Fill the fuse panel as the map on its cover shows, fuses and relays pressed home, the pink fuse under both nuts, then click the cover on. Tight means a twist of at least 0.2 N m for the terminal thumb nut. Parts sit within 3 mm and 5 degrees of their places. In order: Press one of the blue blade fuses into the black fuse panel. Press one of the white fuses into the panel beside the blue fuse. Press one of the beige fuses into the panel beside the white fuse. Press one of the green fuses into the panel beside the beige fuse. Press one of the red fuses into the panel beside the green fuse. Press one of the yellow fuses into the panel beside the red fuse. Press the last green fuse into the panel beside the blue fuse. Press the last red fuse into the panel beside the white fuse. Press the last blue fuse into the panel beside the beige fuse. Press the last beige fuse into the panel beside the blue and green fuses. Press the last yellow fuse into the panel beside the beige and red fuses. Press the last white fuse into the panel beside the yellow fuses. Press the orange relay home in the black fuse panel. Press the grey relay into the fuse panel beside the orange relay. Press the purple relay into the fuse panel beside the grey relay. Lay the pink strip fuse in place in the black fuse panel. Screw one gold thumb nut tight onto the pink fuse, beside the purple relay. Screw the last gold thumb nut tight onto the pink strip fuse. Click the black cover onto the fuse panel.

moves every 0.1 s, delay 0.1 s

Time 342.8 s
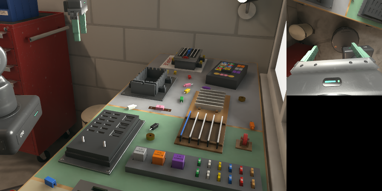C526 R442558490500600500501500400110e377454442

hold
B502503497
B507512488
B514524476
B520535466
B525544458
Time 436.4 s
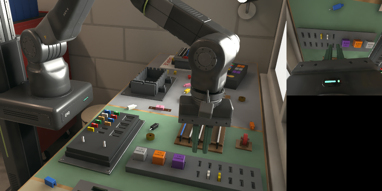C526 R534599375499600500402499521013e479494433

R519516486
R507516495499500499500
R501509500
hold
hold
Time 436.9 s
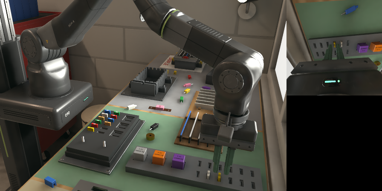C526 R543607368500600500404500530013e486506428

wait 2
R499499502
R499498502
hold
R499499501
hold
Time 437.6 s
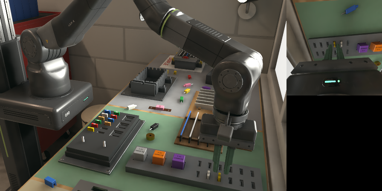C526 R543607368500600500404500529013e486505428

hold
R499504501
R499509501
R499510501
R499508501
R499505501
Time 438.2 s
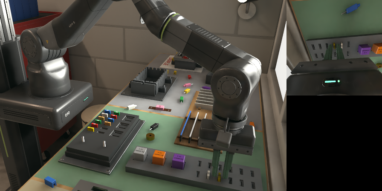C526 R543611368500600500404500529013e487507428

R500502501500500500487
hold
hold
R499499501
hold
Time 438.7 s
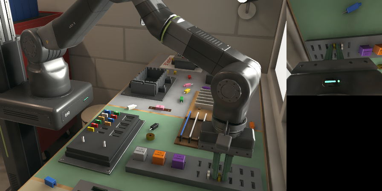C526 R543612369500600500404500529004e487508428

hold
R499497500
R499488501
R498477502
R488469508
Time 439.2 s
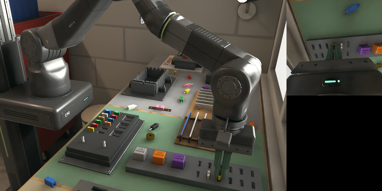C526 R543607369500600500404500529004e486505429

R477468515500497500500
R466474522500484500500
R460485527500470501500
R456493529500466501500
R455497530500468500500
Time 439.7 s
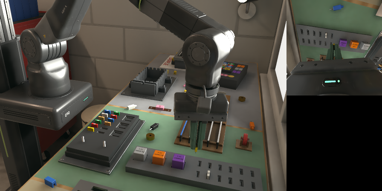C526 R525596380500600500400500493004e473485437

R454499530500471500500
R454499530500472501500
R454499529500473501500
R454499529500473501500
R454499530501472500500
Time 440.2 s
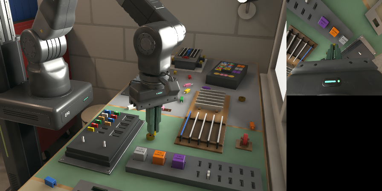C526 R502596394500600499415500448004e461474445

R454499530501471500500
R454501529500466501500
R456502528500463501500
R459506527500473500500
R464510524500486500500
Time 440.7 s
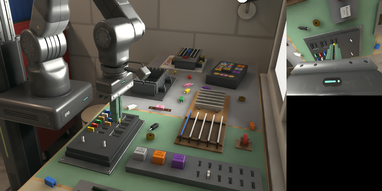C526 R478597410500600500459500409004e447464454

R477514515
R491515506
R498510501
R500503501
R499500501
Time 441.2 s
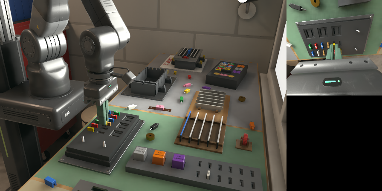C526 R470603415500600500466500406004e446463454

hold
hold
hold
R500500500
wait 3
R500502500
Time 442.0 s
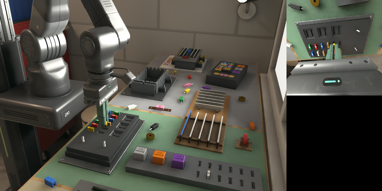C526 R470603415500600500466500406004e446464454

R500504500500499500500
R500506500
R500508501
R500512501
R499516501
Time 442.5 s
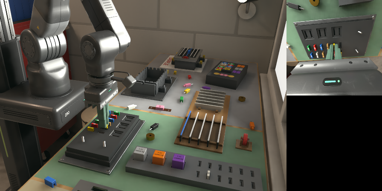C526 R470606415500600500467500406004e449465452

R499517500
hold
R500506500
R500500501
R500499501
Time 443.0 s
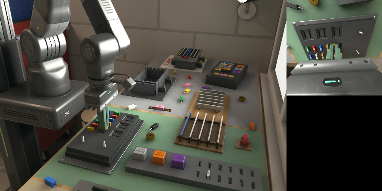C526 R470607415500600500467500406004e450466451

hold
hold
R499499500500500500510
R499499500500500500509
hold
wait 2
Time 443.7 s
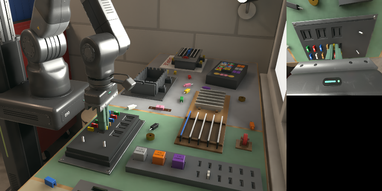C526 R470607415500600500467500406014e450466451

R500499501
R500493501
R500483501
R509478494500504500500
R525481484500510500500
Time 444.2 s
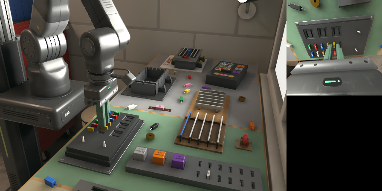C526 R471601414500600500465500406013e446463454

R538488475500520500500
R544494471500531500500
R546498470500536500500
R546499470500534500500
R546500470500531500500
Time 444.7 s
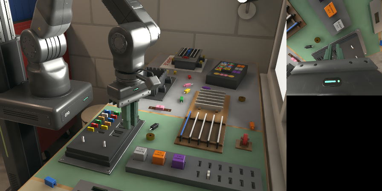C526 R492598400500600500426500433013e454468449

R546500470499530500500
R545500470499531499500
R545499470499531499500
R545500470500534499500
R544502471500540500500
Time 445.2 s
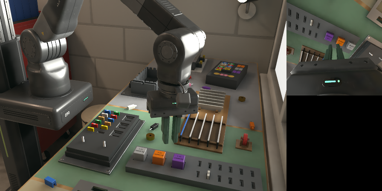C526 R517598383499600500401499485013e468480440

R541506473500536500500
R538511475499522499500
R529515481499509499500
R514517491
R504513499
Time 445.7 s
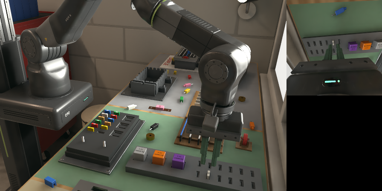C526 R537604370499600500404499529013e482498430

R500506501
hold
hold
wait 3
R499498501
hold
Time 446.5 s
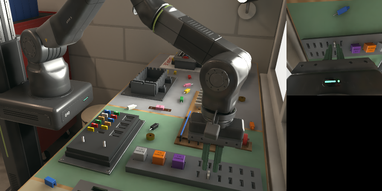C526 R537607370500600500404500529013e483501429

hold
hold
R499505501500501500500
R499510501
R499511501
R499507501
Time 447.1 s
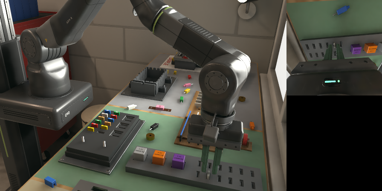C526 R537609370500600500404500529013e484502429

R499504501
R500502501500501499487
hold
R499499501500500500500
hold
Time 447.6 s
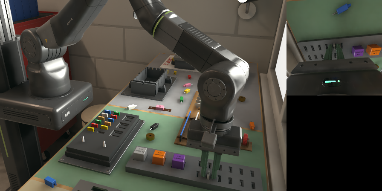C526 R537612370500600500405500530013e484503428

hold
hold
R500497501
R500489501
R498479502
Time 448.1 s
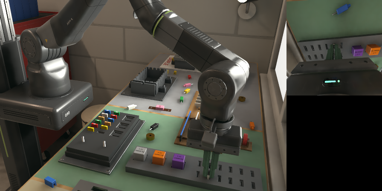C526 R537611370500600500405500530004e484503428

R489470507
R479467512500498500500
R470474518500486500500
R463485522500473500500
R459492524500467500500
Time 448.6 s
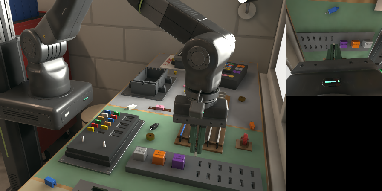C526 R525597377501600500400501509004e473487435

R456496525500466501500
R455498526500468501500
R455499526500471500500
R455499526500472500500
R455499527500472501500
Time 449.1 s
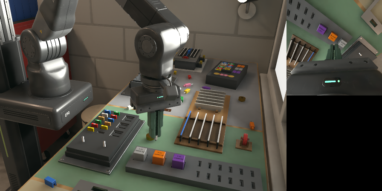C526 R503596390501600500409501458004e462475442

R455499527500471501500
R456500526500469500500
R457501525500464500500
R459502524500462501500
R462506522500474501500
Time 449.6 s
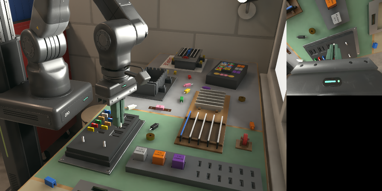C526 R480596403501600500450500413004e448465450

R466511519500489500500
R479514512500497500500
R492514505
R499509502
R500503501
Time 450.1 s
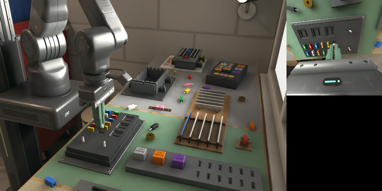C526 R468603410500600500466500406004e445464452

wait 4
R500500500
hold
hold
hold
R500502501
R500504501500499500500
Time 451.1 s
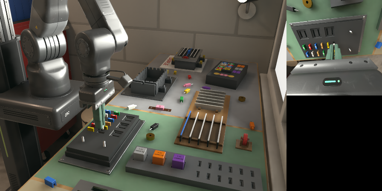C526 R468603410500600500466500406004e446464451

R500506500
R499508500
R499513501
R499516501
R499516501
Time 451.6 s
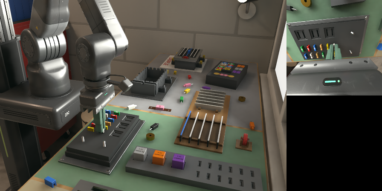C526 R468607410500600500467500406004e449466448

hold
R499507501
R499501501
R499500501
R499499501
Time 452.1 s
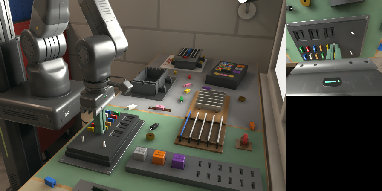C526 R468607410500600500467500406004e449466448

hold
hold
R499499501500500500510
R499499501500500500509
hold
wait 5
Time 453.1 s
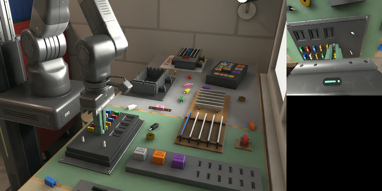C526 R468607410500600500467500406013e449466448

R500494500
R500484500
R506477497500502500524
R517475490500504500500
R526479484500515500500
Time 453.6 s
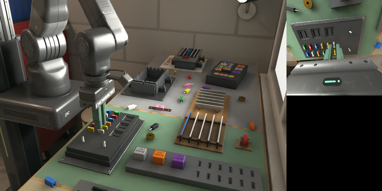C526 R469601409501600500466500406013e445464452

R528488483500532500500
R530495482500544500500
R534497479500547500500
R537498477500547500500
R537500477500547500500
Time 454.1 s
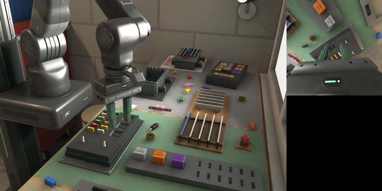C526 R487595398500600500414500449037e452468448

R533502479500547499500
R529503482500547499500
R526507484500538500500
R527514483500522500500
R522518486499509499500
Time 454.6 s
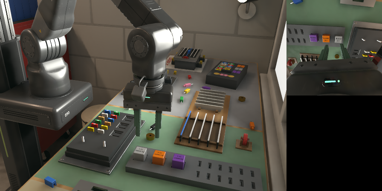C526 R504598387499600501403499525037e464478440

R511518493499503499500
R502512499
R499505501
hold
hold
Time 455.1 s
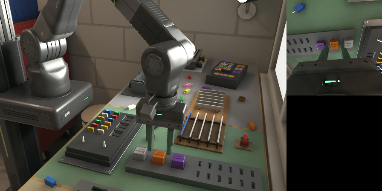C526 R509604384500600500404500530037e468481437

hold
R500505501
R499511501
R499512501
R499509501
R500505501
